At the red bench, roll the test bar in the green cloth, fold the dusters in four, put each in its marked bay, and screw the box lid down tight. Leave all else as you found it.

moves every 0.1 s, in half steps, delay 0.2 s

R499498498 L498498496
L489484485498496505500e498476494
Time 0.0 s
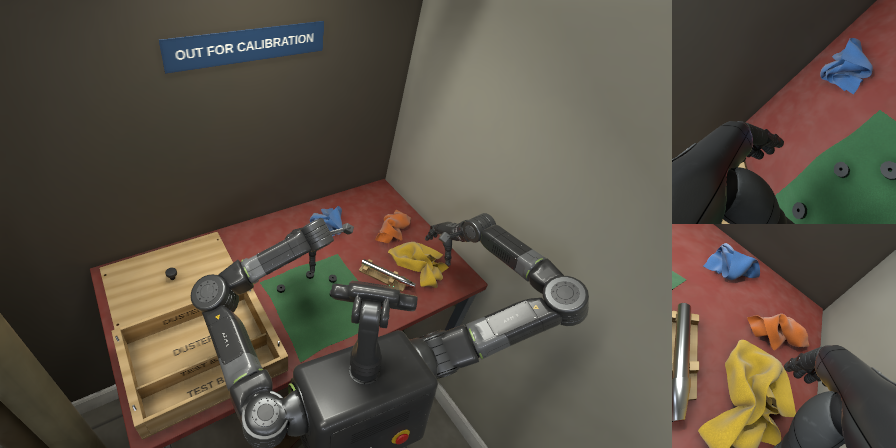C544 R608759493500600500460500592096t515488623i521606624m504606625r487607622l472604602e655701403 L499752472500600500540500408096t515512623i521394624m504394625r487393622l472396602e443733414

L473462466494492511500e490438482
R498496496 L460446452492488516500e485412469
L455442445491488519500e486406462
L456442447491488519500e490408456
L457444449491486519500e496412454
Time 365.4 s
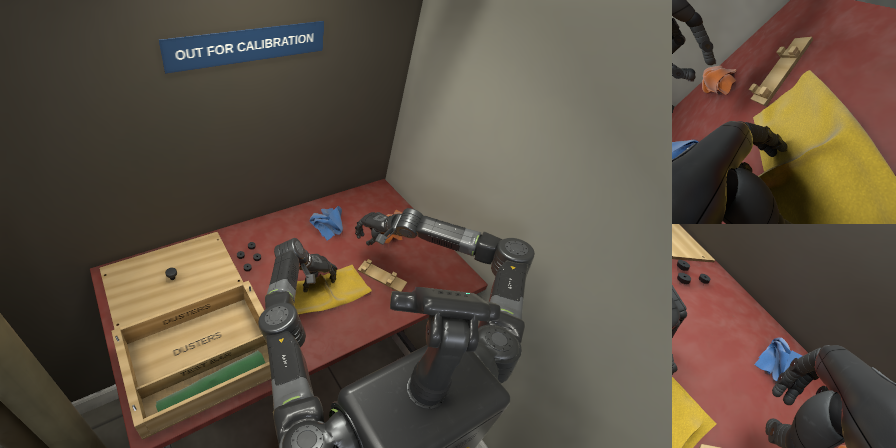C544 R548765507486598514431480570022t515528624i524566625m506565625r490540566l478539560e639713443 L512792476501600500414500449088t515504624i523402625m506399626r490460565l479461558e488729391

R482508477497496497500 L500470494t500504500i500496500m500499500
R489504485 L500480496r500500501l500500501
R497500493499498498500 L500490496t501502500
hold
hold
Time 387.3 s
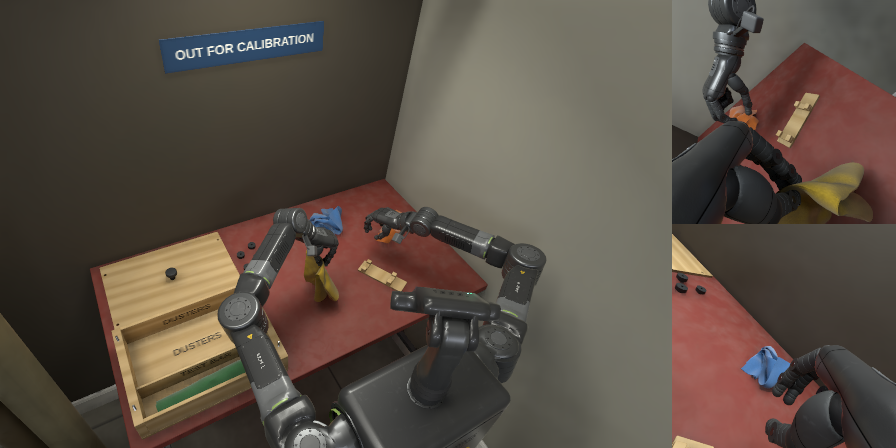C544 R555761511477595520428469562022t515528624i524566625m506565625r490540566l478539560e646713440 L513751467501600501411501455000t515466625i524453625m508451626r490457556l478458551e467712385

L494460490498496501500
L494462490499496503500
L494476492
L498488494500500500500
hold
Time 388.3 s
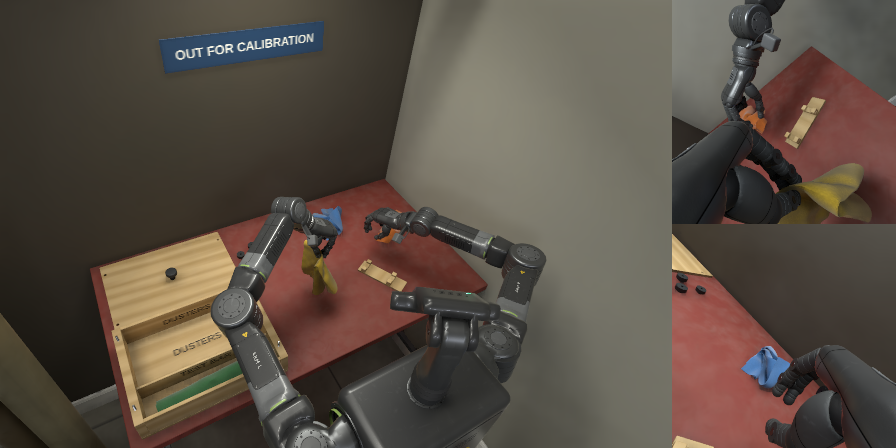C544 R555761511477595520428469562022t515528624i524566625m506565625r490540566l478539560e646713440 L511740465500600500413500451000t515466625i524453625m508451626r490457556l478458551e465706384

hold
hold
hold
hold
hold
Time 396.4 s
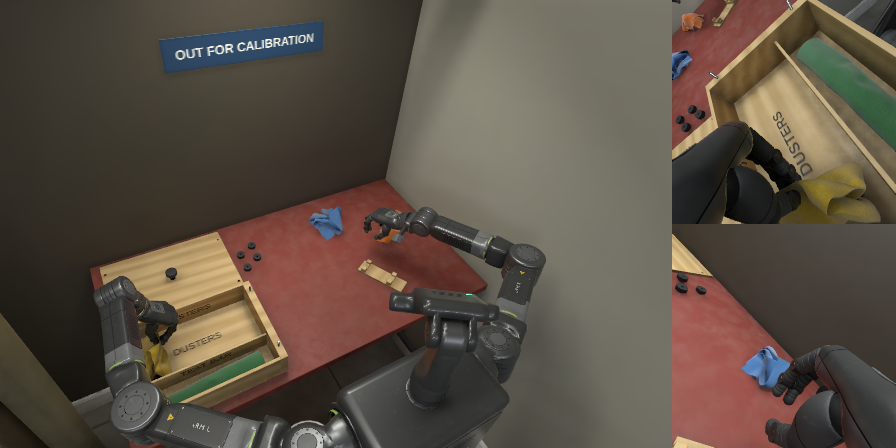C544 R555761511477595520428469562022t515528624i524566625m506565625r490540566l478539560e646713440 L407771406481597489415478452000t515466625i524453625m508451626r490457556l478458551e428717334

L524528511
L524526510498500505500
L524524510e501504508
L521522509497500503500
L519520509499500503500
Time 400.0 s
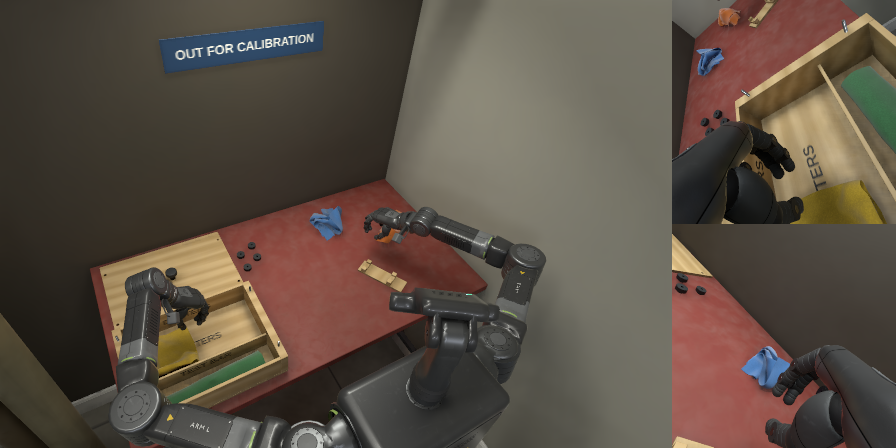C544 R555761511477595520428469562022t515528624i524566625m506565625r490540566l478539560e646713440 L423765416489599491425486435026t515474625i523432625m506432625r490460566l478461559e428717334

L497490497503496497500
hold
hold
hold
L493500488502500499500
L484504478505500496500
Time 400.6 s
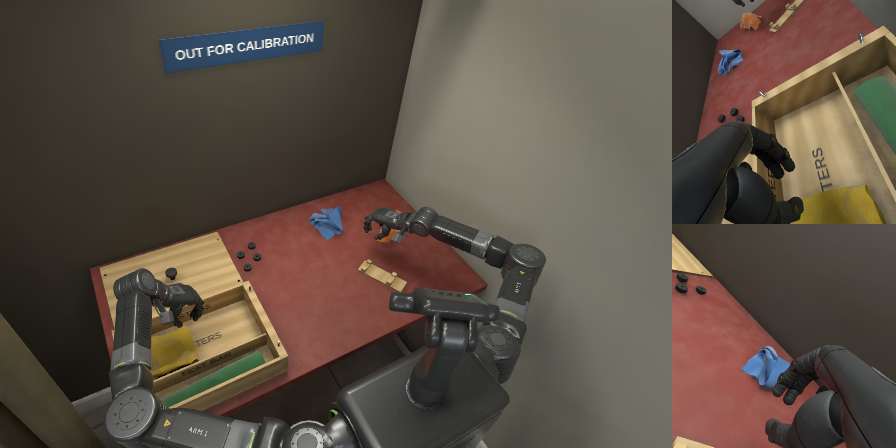C544 R555761511477595520428469562022t515528624i524566625m506565625r490540566l478539560e646714440 L422762416494600494429491430026t515474625i523432625m506432625r490460566l478461559e427716331

L477508471508500492500
L473510466511500489500
L469512463511500489500
L467514462511500489500
L469512463511500489500
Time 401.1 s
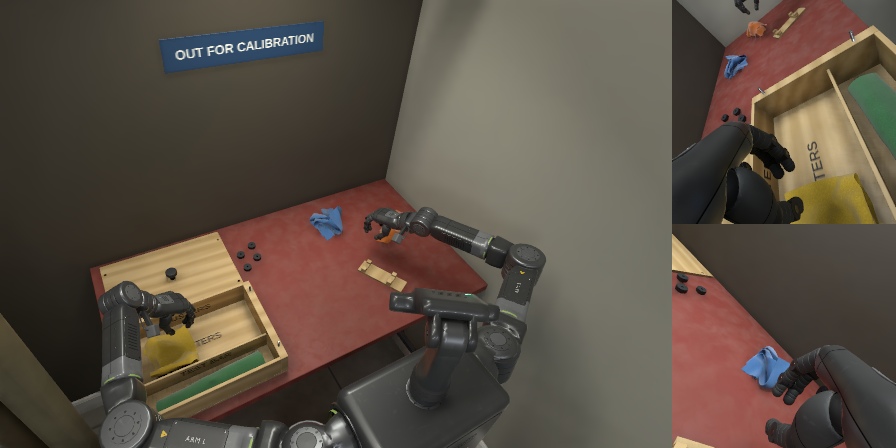C544 R555761511477595520428469562022t515528624i524566625m506565625r490540566l478539560e646714440 L417764410500600500429500430026t515474625i523432625m506432625r490460566l478461559e427718326

L472512464511500491500
L474510470510500492500
L479508476506500493500
L489504485
hold
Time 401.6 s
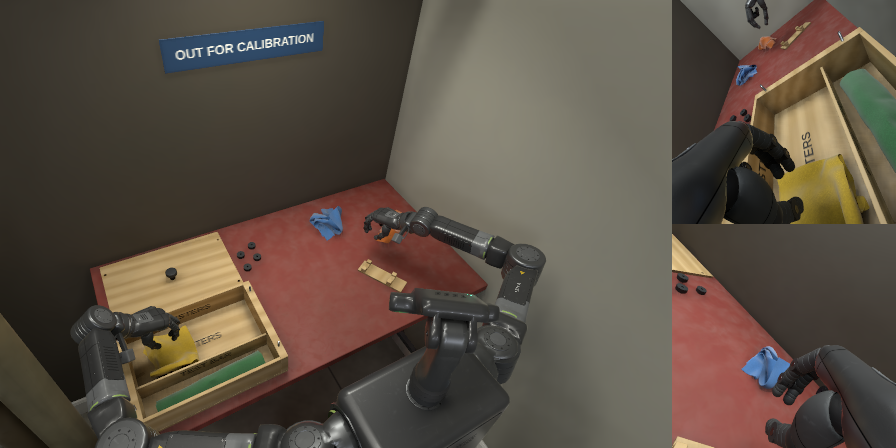C544 R555761510477595520428469562022t515528624i524566625m506565625r490540566l478539560e646714440 L409767402509599509429512430026t515474625i523432625m506432625r490460566l478461559e426721319

L501496497500500500500
L502496499
hold
L507506506499504503500t500505500i500495500m500495500
L517518519494512507500t500510500i500490500m500490500
L525528529491516510500
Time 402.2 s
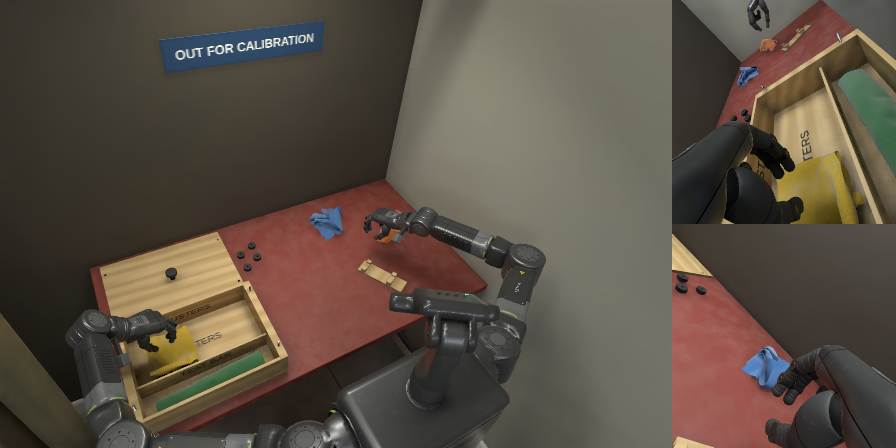C544 R555761511477595520428469562022t515528624i524566625m506565625r490540566l478539560e646714440 L408768401510599509429513431027t515474625i523432625m506432625r490460566l478461559e426722319

L529530533492518512500m500495500e505500543
L528530531492520512500
L528530530492520512500
L527532528492518512500
L523536523492514512500
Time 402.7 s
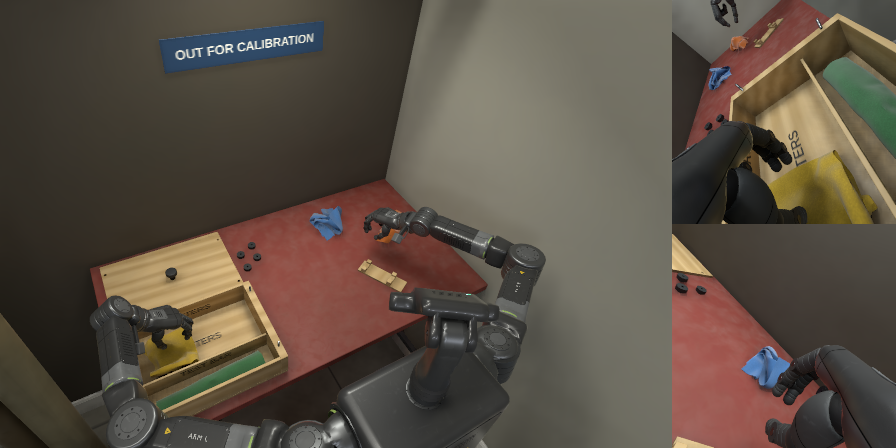C544 R555761511477595520428469562022t515528624i524566625m506565625r490540566l478539560e646714440 L414776408501600502419502442046t515483625i523422625m506422625r490460566l478461559e428723328

L516542517494510507500
L508546508
L504538500
L501518497
hold
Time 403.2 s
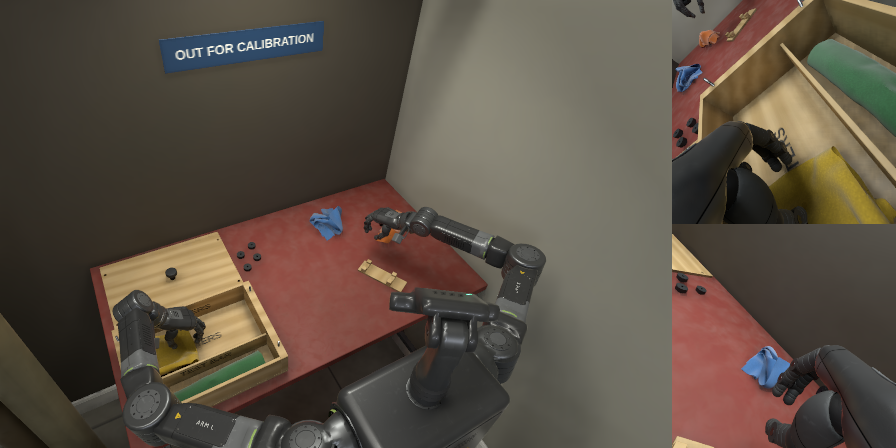C544 R555761511477595520428469562022t515528624i524566625m506565625r490540566l478539560e646714440 L418786413495600497414494450046t515484625i523422625m506422625r490460566l478461559e431726338

hold
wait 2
L501500497
L501502497t500500499
hold
L499500498
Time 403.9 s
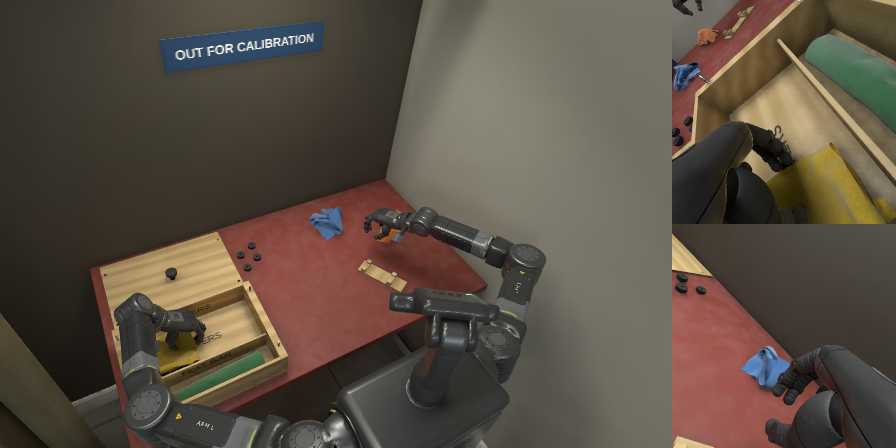C544 R555761511477595520428469562022t515528624i524566625m506565625r490540566l478539560e646714440 L418788413495600497414494450046t515484625i523422625m506422625r490460566l478461559e431727338

L499502498
hold
hold
Lt500501501
hold
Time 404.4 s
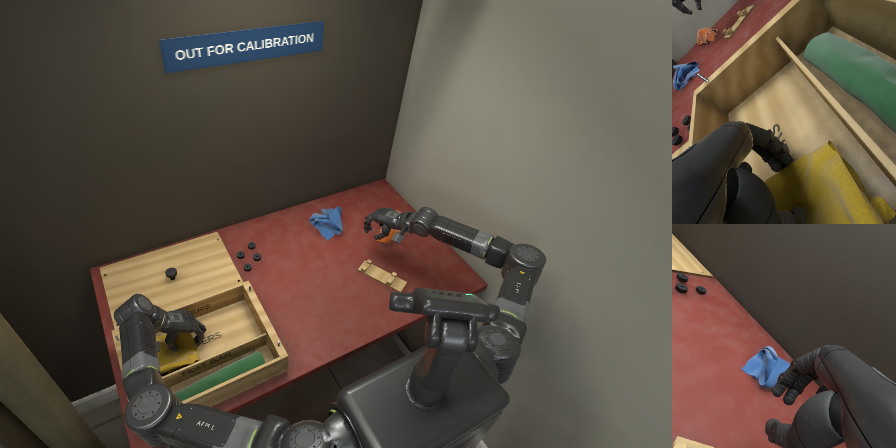C544 R555761511477595520428469562022t515528624i524566625m506565625r490540566l478539560e646714440 L418789413495600497414494450046t515483624i523422625m506422625r490460566l478461559e431728338

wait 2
Lt500499500
Lt500495500i500505500m500505500
L501500497
L501502497t500495500i500505500m500505500
Lt500495500i500505500m500505500
L501502497t500495500i500505500m500505500
Lt500495500i500505500m500505500
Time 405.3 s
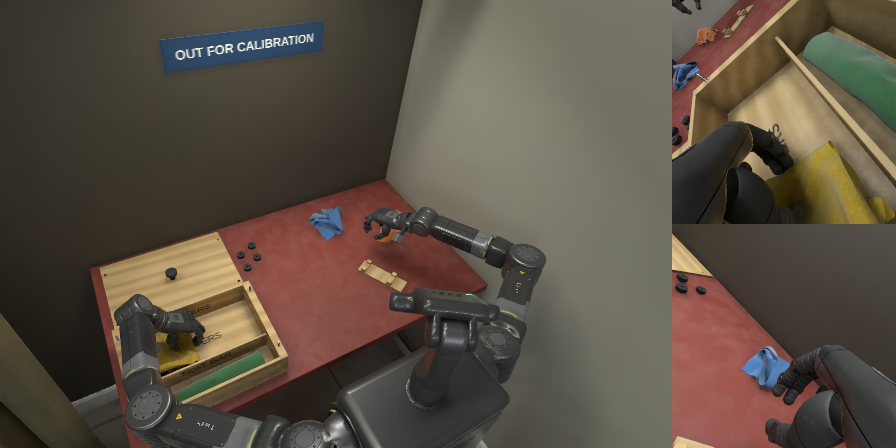C544 R555761511477595520428469562022t515528624i524566625m506565625r490540566l478539560e646714440 L418789413495600497414494450038t515480625i523427625m506427625r490460566l478461559e431728338

L499502498t500495500i500505500m500505500
Lt501494500i500505500m500505500
L502502499t500493500i500506500m500505500
L502504499t500493499i500506500m500505500
Lt500492499i500506500m500505500
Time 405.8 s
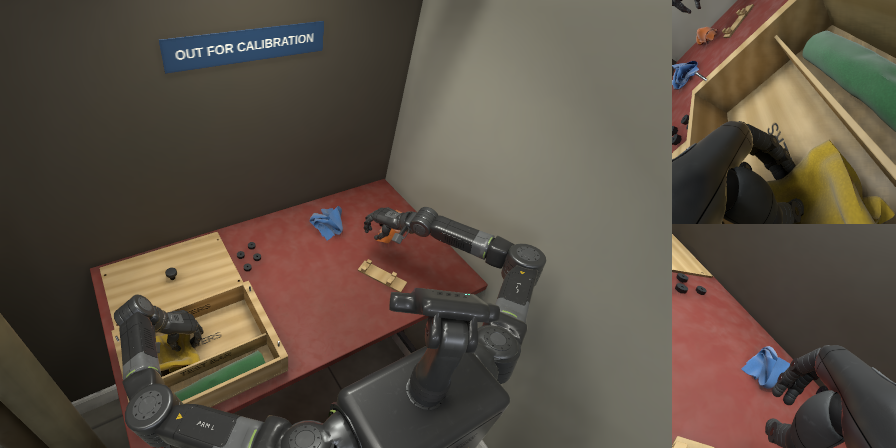C544 R555761511477595520428469562022t515528624i524566625m506565625r490540566l478539560e646714440 L418789413495600497414494450026t515475625i523434626m506435625r490460566l478461559e431728338

Lt500497499i500506500m500505500
Li500507500m500505500
Li500507499m500506499
Li500508499m500506499
Li500507499m500505500
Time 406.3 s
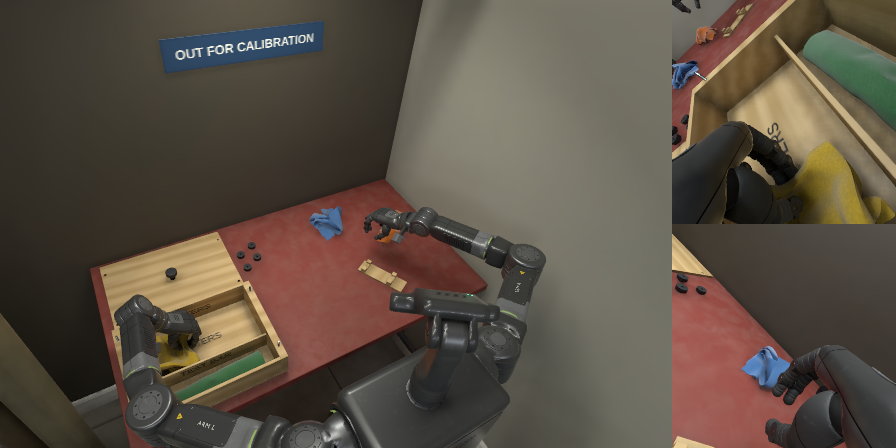C544 R555761511477595520428469562022t515528624i524566625m506565625r490540566l478539560e646714440 L418790413495600497414494450015t515473625i524442626m506442626r490460566l478461559e431728338

Li500506499m500504500
Li499505499m500505500
Lm500506500
Lt501491499m499503499
Lt501483496i498507497m499505496r500500497l501499498
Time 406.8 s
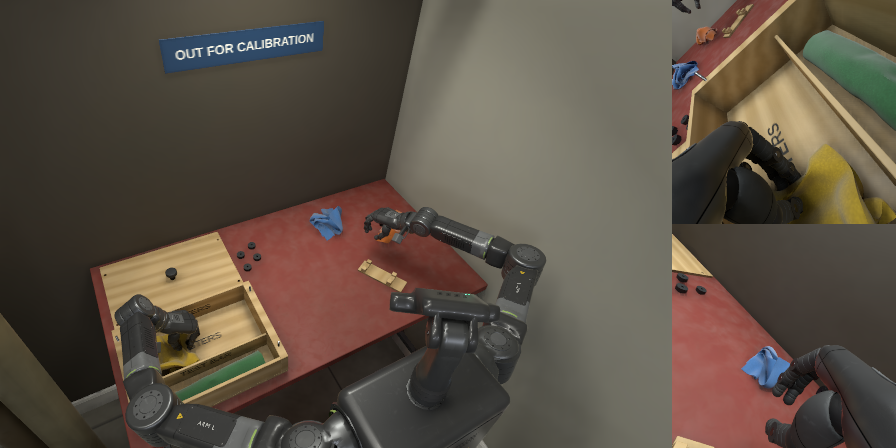C544 R555761511477595520428469562022t515528624i524566625m506565625r490540566l478539560e646714440 L418790413495600497414494450009t515474625i525450626m507449626r490460566l478461559e432728338

Lt502476493i497510496m499508494
Lr500500497l501500497
Lr500500497l500500498
Lr500500497l500500498
Li496510496m498508497r500500497l500500498
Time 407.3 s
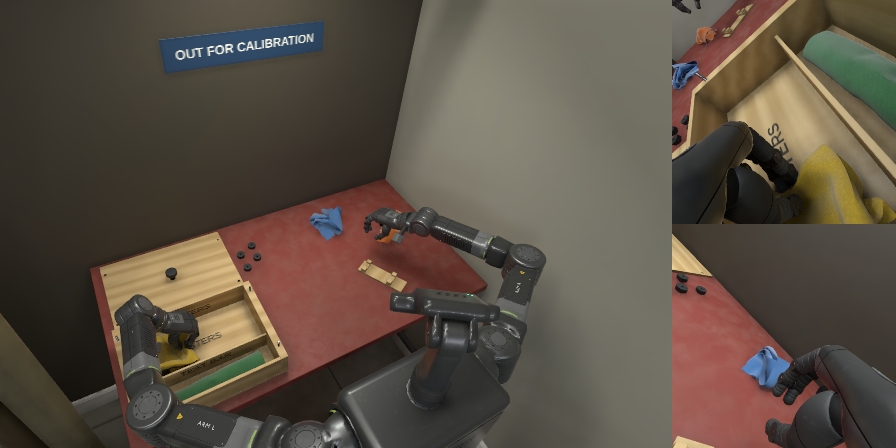C544 R555761511477595520428469562022t515528624i524566625m506565625r490540566l478539560e646714440 L418789413495600497414494450004t515471625i525451625m507451624r490460563l479460557e431728338

Lt502479494r500500497l501499498
Ll500499498
Lt502478494r500499497l500499498
Li497510496l500500498
Lm499508496l500499498
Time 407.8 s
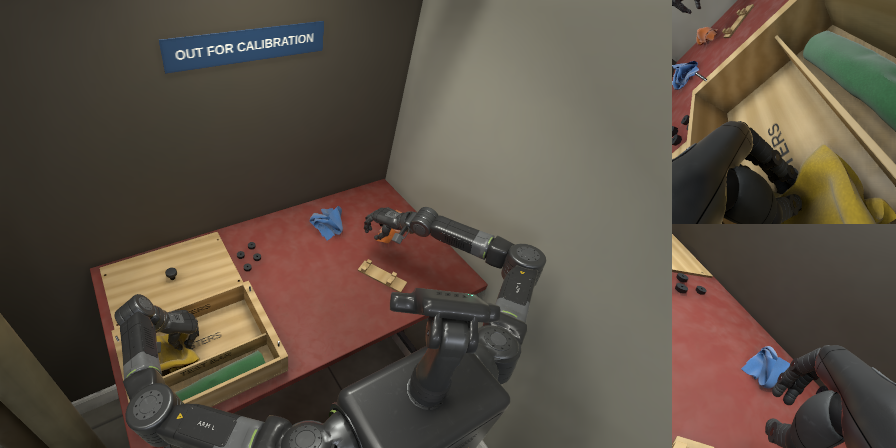C544 R555761511477595520428469562022t515528624i524566625m506565625r490540566l478539560e646714440 L418789413495600497414494450004t514471625i524452625m507452625r490460559l479459554e432728338

Lt502477493r500499499
R499498498 Lm498509496
Lr499498499
L499502498
hold
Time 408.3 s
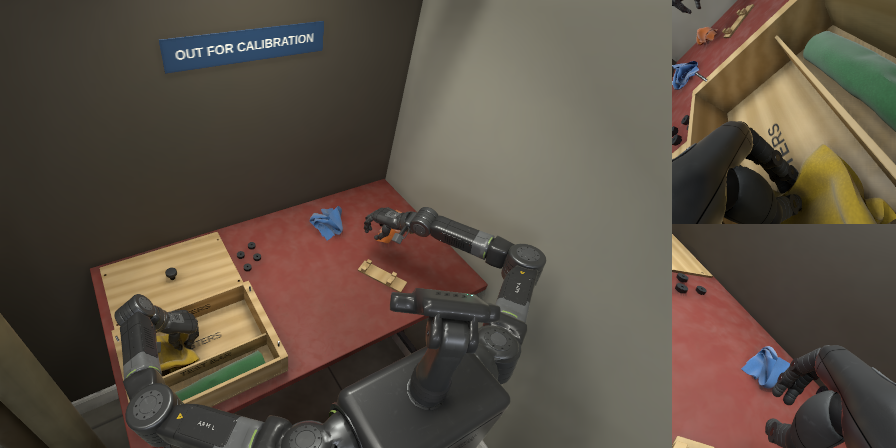C544 R555761511477595520428469562022t515528624i524566625m506565625r490540566l478539560e646714440 L418789413495600497414494450004t514471625i525452625m508452625r490459556l478458551e431728338

L498504496m499509495
hold
hold
hold
hold
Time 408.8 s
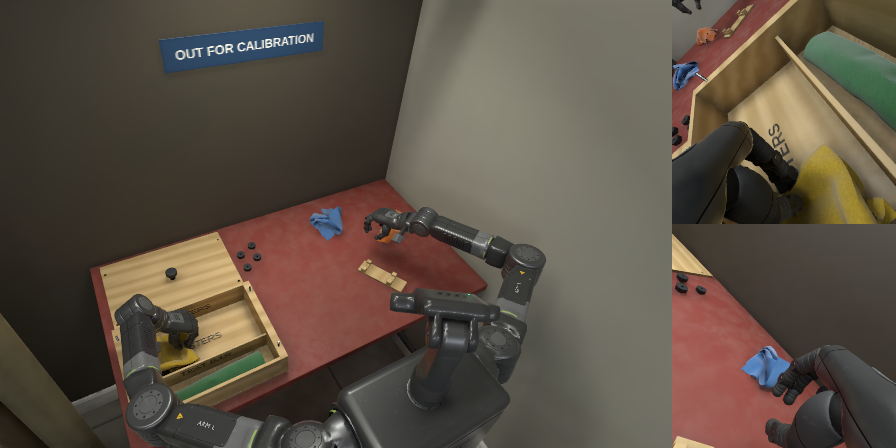C544 R555761511477595520428469562022t515528624i524566625m506565625r490540566l478539560e646714440 L418789413495600497414494450003t514471625i525453625m507453625r490457556l478458551e431728338

hold
L495484493
L489468489
L484458487
L486456487t503477493
L486454487
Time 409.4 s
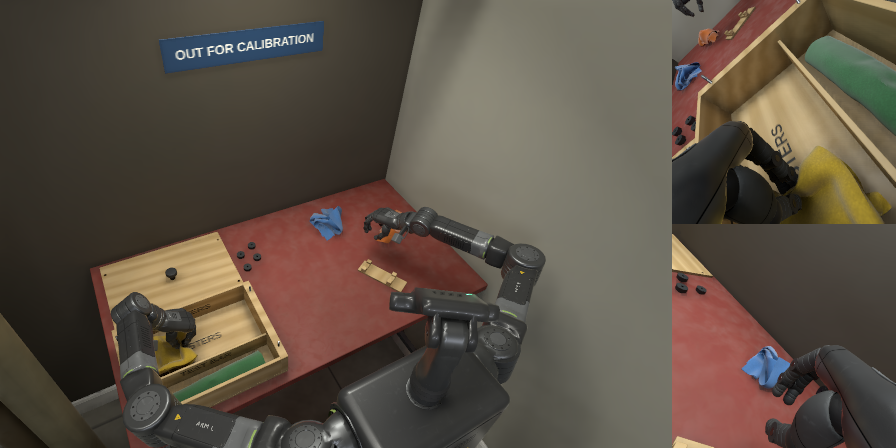C544 R555761511477595520428469562022t515528624i524566625m506565625r490540566l478539560e646714440 L416785412495600497414494450002t514470625i524454624m508453625r490457556l478458551e431727337

L486456487
L482458488
L481460486
L479460485
L478462483
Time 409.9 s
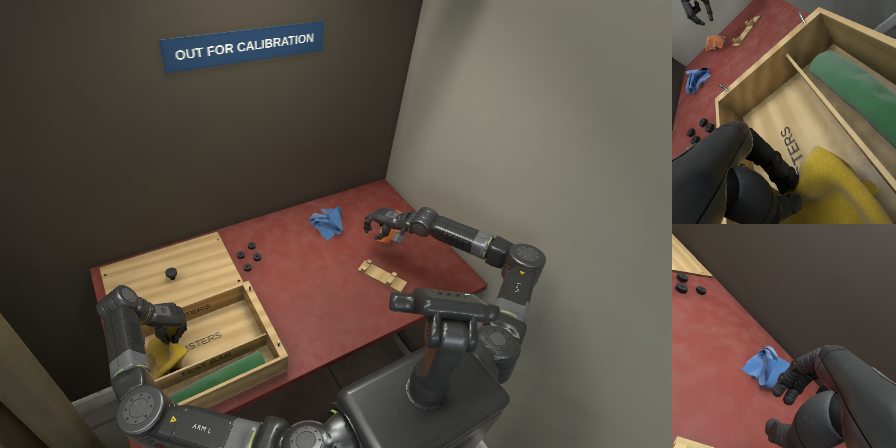C544 R555761511477595520428469562022t515528624i524566625m506565625r490540566l478539560e646714440 L412775409495600497414494450002t514470625i524454624m508453625r490457556l478458551e429722335

L476462484
L476462484
L479460485
L481458486
L484456487
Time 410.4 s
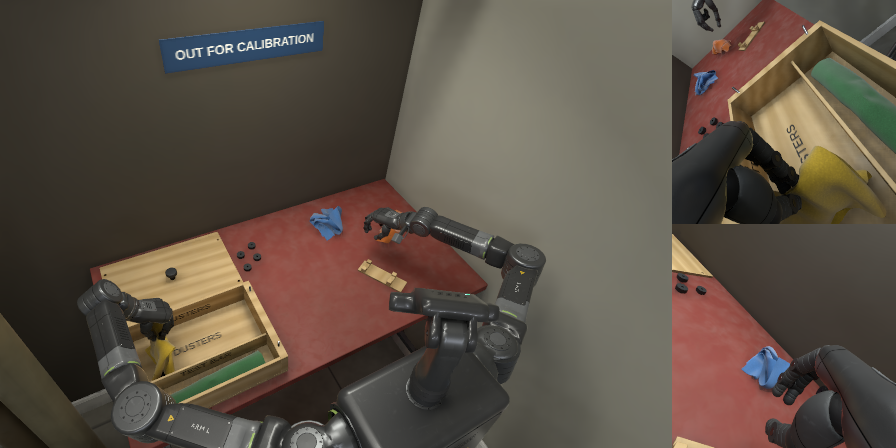C544 R555761511477595520428469562022t515528624i524566625m506565625r490540566l478539560e646714440 L406765405495600497414494450002t514470625i524454624m508453625r490457556l478458551e429718335

L489456489e499474503
L492454490
L492456490
L495472493
hold
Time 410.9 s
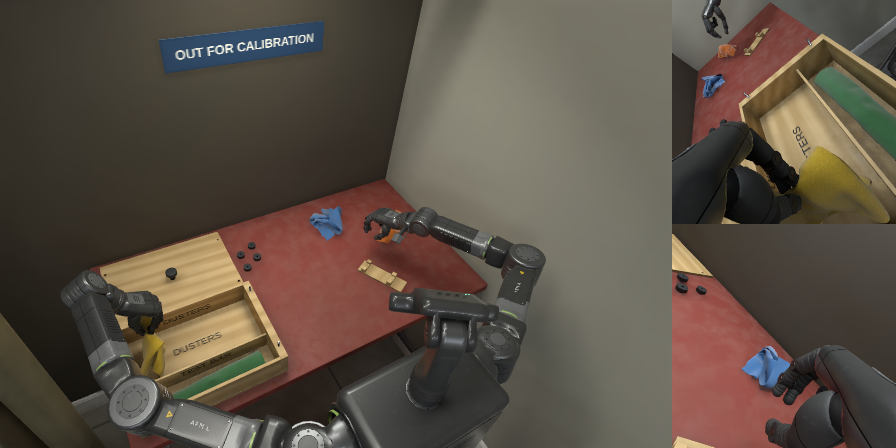C544 R555761511477595520428469562022t515528624i524566625m506565625r490540566l478539560e646714440 L402754403495600497414494450002t514470625i524454624m508453625r490457556l478458551e428712336

hold
L502498499
hold
hold
hold
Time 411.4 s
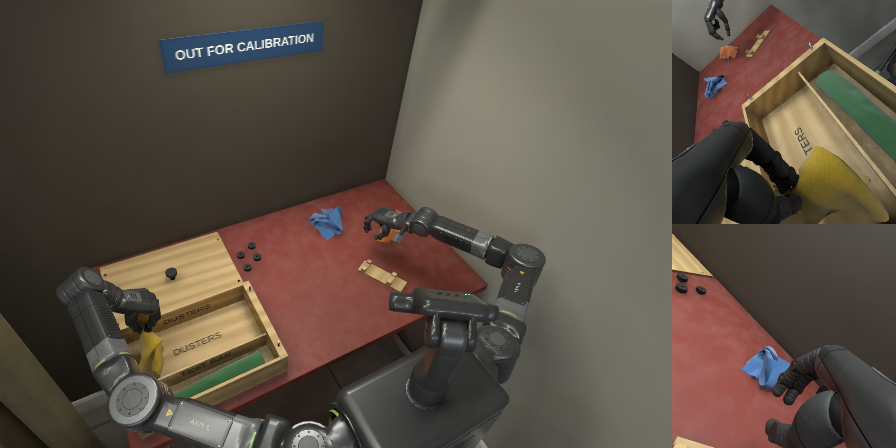C544 R555761511477595520428469562022t515528624i524566625m506565625r490540566l478539560e646714440 L401752403495600497414494450002t514470625i524454624m508453625r490457556l478458551e428711337

hold
hold
hold
hold
hold
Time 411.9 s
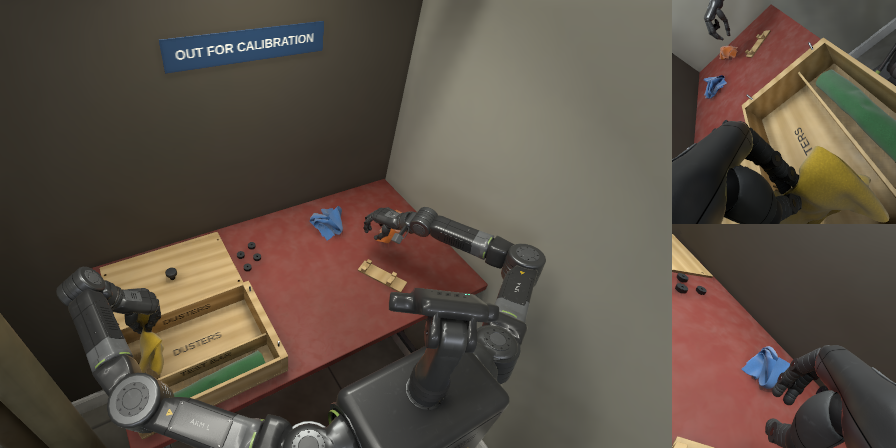C544 R555761511477595520428469562022t515528624i524566625m506565625r490540566l478539560e646714440 L401752403495600497414494450002t514470625i524454624m508453625r490457556l478458551e428711337

hold
hold
hold
R500496496498500501500
R495484489488500507500
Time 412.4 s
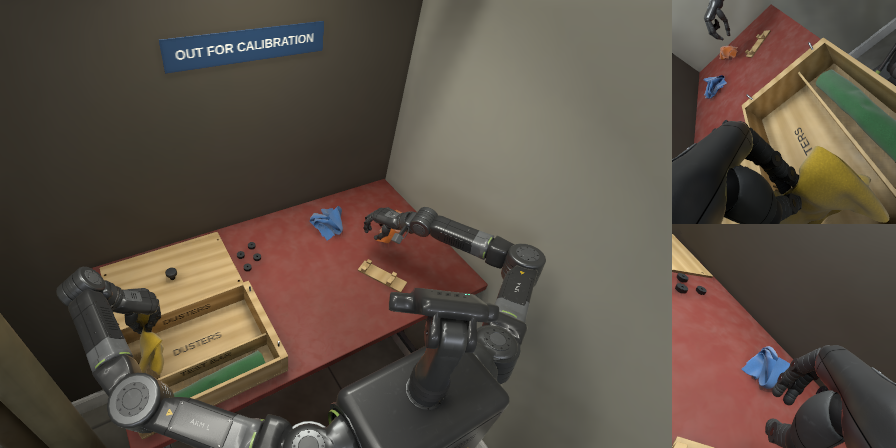C544 R555761511477595520428469562022t515528624i524566625m506565625r490540566l478539560e646714440 L401752403495600497414494450002t514470625i524454624m508453625r490457556l478458551e428711337

R489468479476500515500
R487462473471500519500
R487462473471500519500
R487462473471500519500
R485462474469498519500
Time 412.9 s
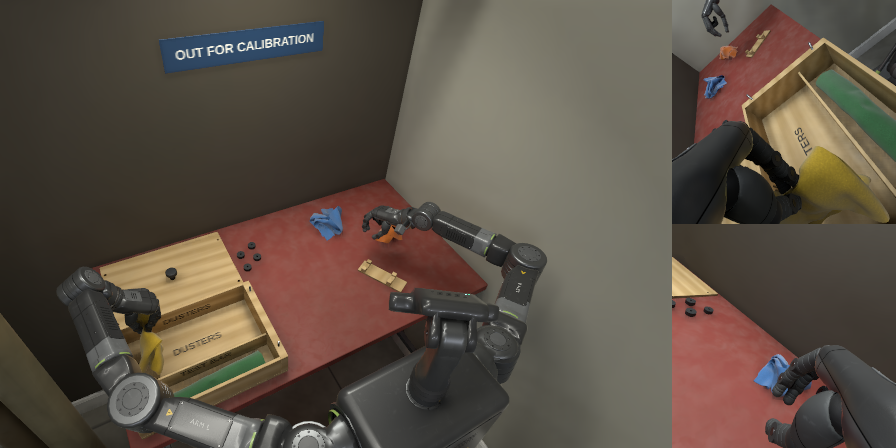C544 R552756506467594505431473567022t515528624i524566625m506565625r490540566l478539560e646713440 L401752403495600497414494450002t514470625i524454624m508453625r490457556l478458551e428711337

R484464472469498519500
R484464472471500519500
R487464473471500519500
R487464473469500519500
R484464472469498519500
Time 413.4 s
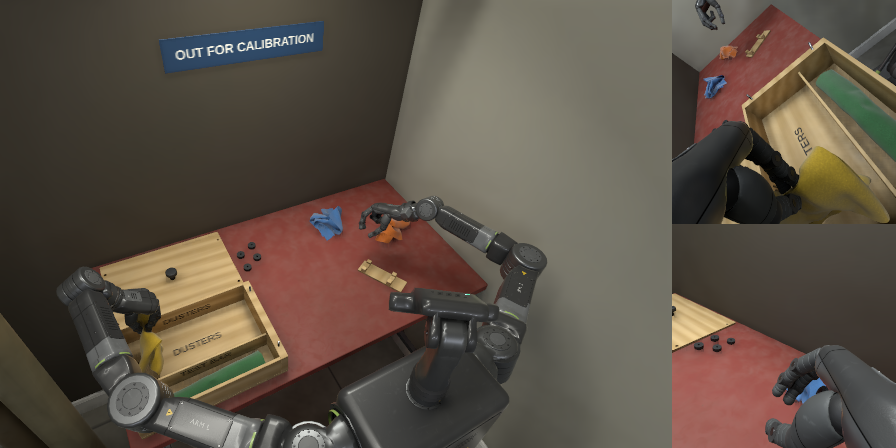C544 R547746498452586481435480573022t515528624i524566625m506565625r490540566l478539560e646713440 L401752403495600497414494450002t514470625i524454624m508453625r490457556l478458551e428711337

R484464472471498519500
R486466471470500517500e498500501
R487468473472500516500e500494500
R492478482481500512500e500498500
hold
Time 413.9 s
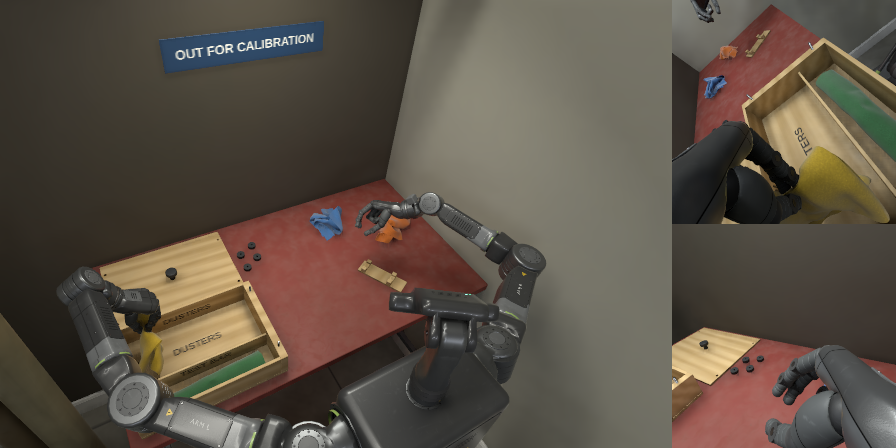C544 R542737491439568459437489577022t515528624i524566625m506565625r490540566l478539560e645714440 L401752403495600497414494450002t514470625i524454624m508453625r490457556l478458551e428711337

hold
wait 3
R501500497
hold
hold
R502498499
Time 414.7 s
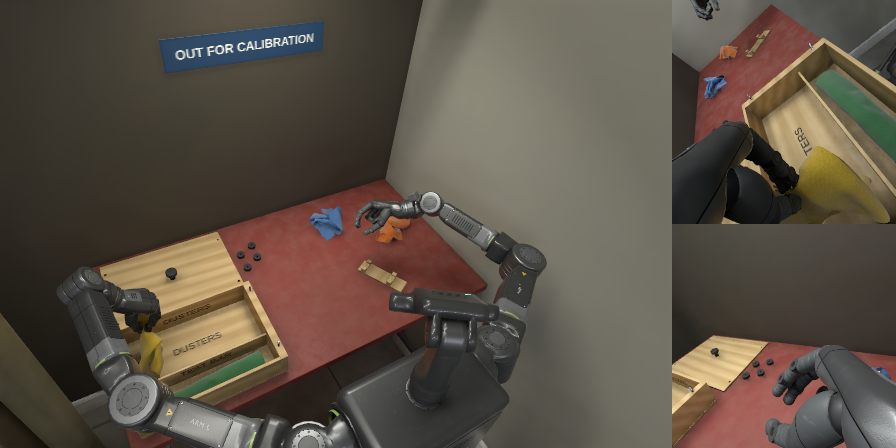C544 R542735489437564456437491577022t515528624i524566625m506565625r490540566l478539560e645714440 L401752403495600497414494450002t514470625i524454624m508453625r490457556l478458551e428711337

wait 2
L502504499501500502500
L503510501
L503514503499500503500
L503516503499500503500
L506516504499500503500
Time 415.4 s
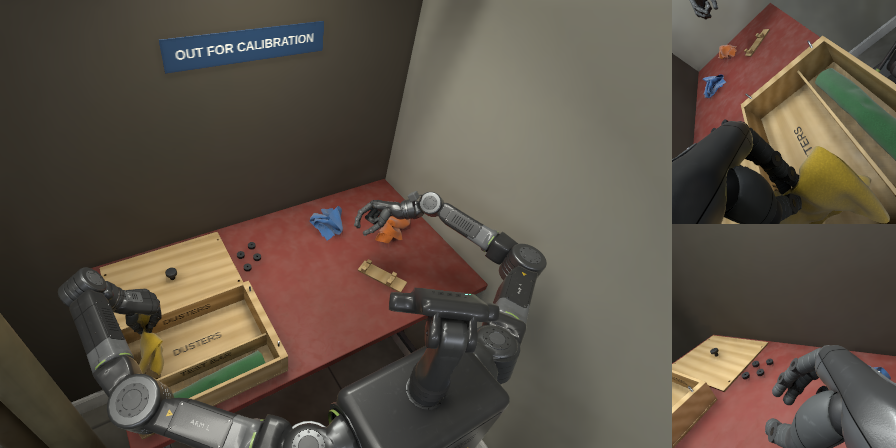C544 R542735489437564456437491577022t515528624i524566625m506565625r490540566l478539560e645714440 L402753403494600497414494450002t514470625i524454624m508453625r490457556l478458551e428711336

L507516506499500503500
L511514506499500503500
L515514509499500503500
L517512510499500503500
L523510512500502504500
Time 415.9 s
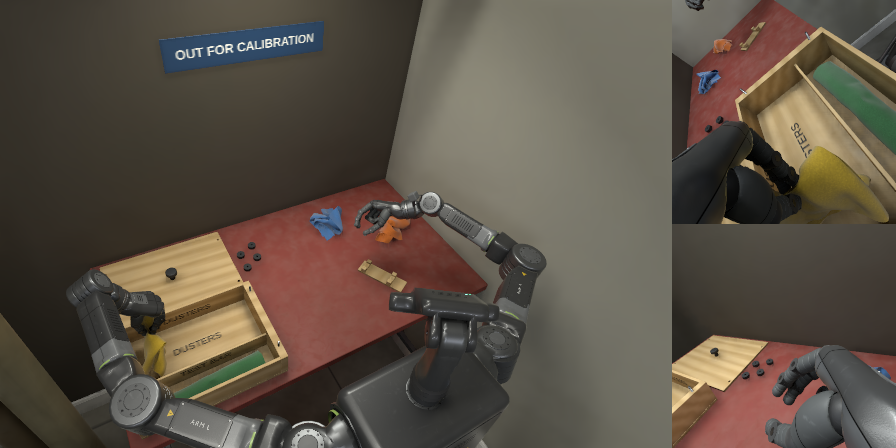C544 R542735489437564456437491577022t515528624i524566625m506565625r490540566l478539560e645714440 L403758405492600496414491450002t514470625i524454624m508453625r490457556l478458551e429713337

L525508513500500504500
L527506513499500503500
L530504514499500503500
L533504517499500503500
L535504516
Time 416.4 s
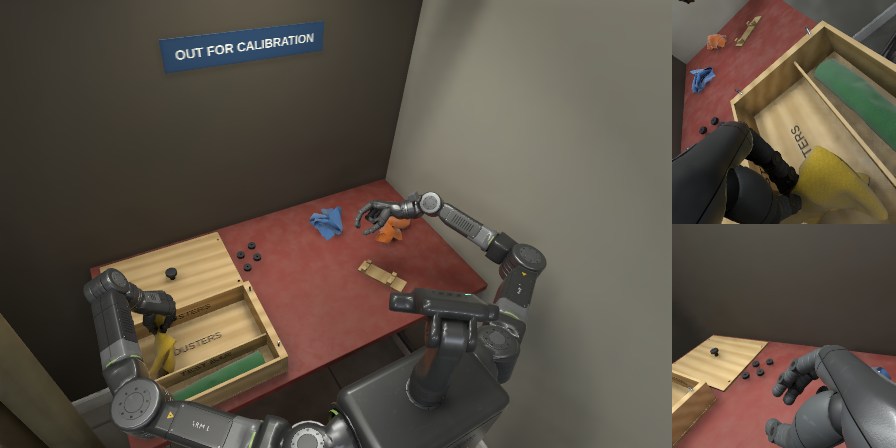C544 R542735489437564456437491577022t515528624i524566625m506565625r490540566l478539560e645714440 L408761408489599495414488450002t514470625i524454624m508453625r490457556l478458551e428715336

L535506516498500501500e502498504
L532506515
L530506515
L530508514
L528508514
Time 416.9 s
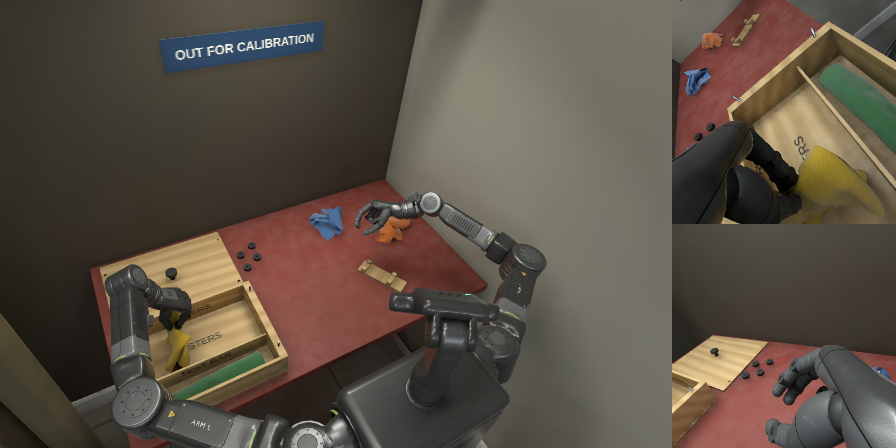C544 R542735489437564456437491577022t515528624i524566625m506565625r490540566l478539560e645714440 L416763413488599493414486451002t514470625i524454624m508453625r490457556l478458551e429716337

L527508513
L526508511
L524508510
L522508510
L519508509
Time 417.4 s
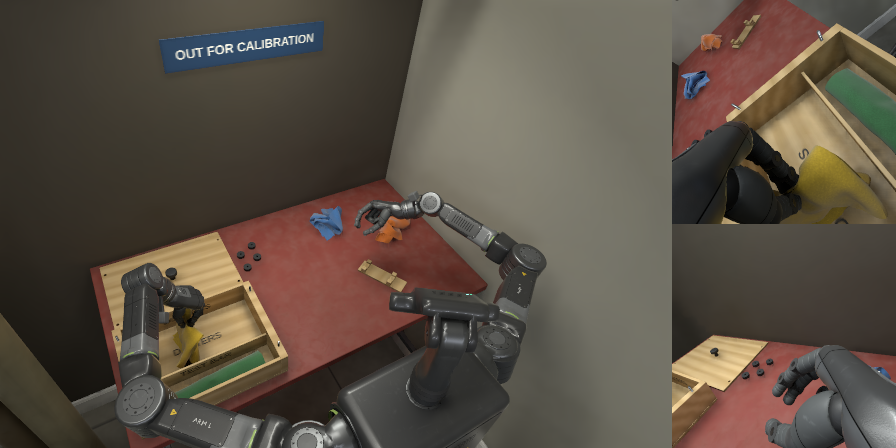C544 R542735489437564456437491577022t515528624i524566625m506565625r490540566l478539560e645714440 L424766416488599493414486451002t514470625i524454624m508453625r490457556l478458551e429718338

L516506508
hold
L504500498
hold
hold
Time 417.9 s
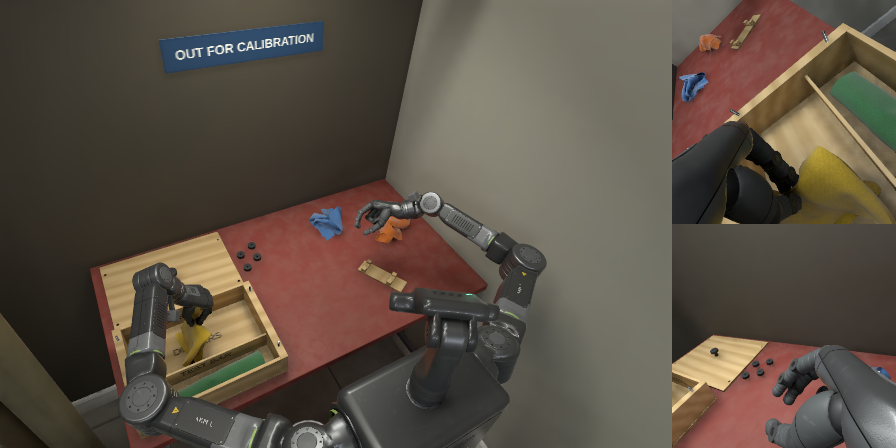C544 R542735489437564456437491577022t515528624i524566625m506565625r490540566l478539560e645714440 L428768419488599493414486451002t514470625i524454624m508453625r490457556l478458551e430719339

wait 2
L505500502
L513502505
L516504508
L518506507
L521506509
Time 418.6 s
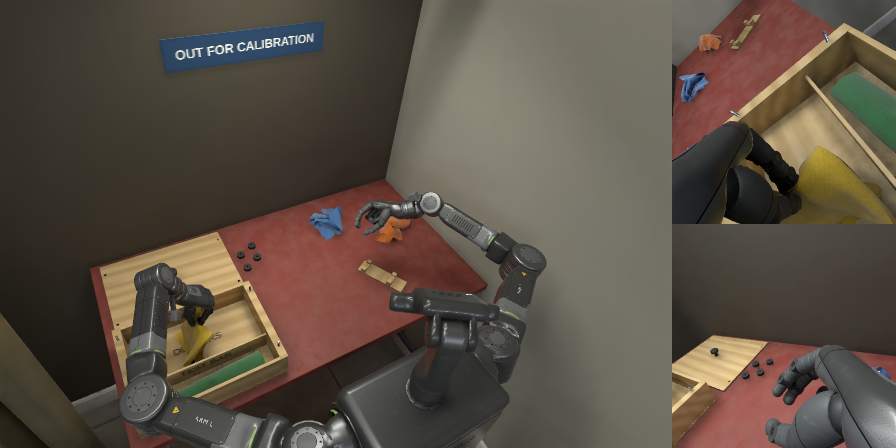C544 R542735489437564456437491577022t515528624i524566625m506565625r490540566l478539560e645714440 L429768420488599493414486451002t514470625i524454624m508453625r490457556l478458551e430719340

L522508510
L523510512
L524512511
L525514513
L525516513e505504513
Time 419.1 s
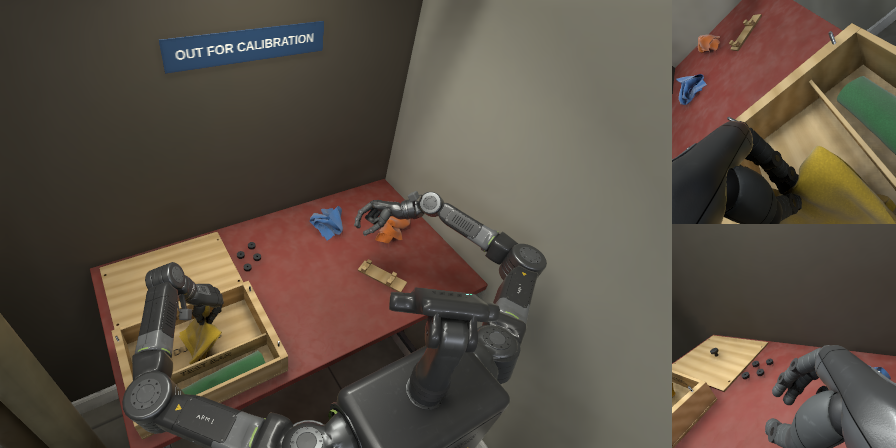C544 R542735489437564456437491577022t515528624i524566625m506565625r490540566l478539560e645714440 L434771423488599493414486451002t514470625i524454624m508453625r490457556l478458551e431721342

L524520511502500499500e504504509
L526520511
L526522511
L523522512501500497500
L519522509
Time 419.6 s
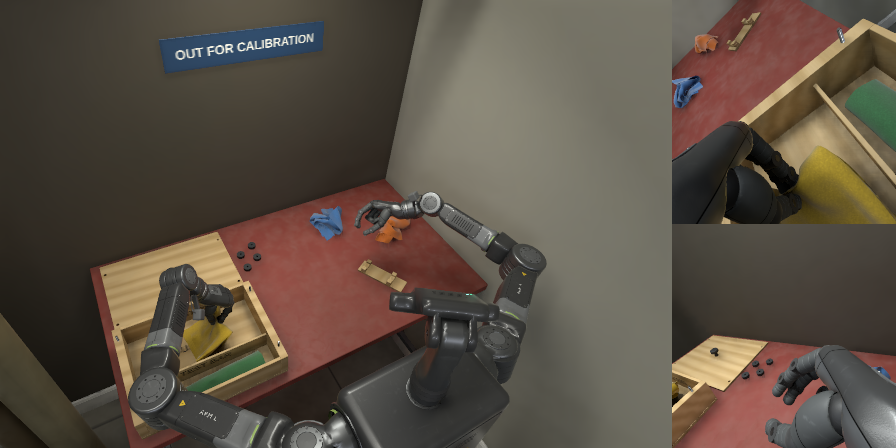C544 R542736489437563456437491577022t515528624i524566625m506565625r490540566l478539560e645714440 L441776426488599494414486451002t514470625i524454624m508453625r490457556l478458551e432723344

L518520507
L518518507502500499500
L516518506
L513516505502500499500
L510514504
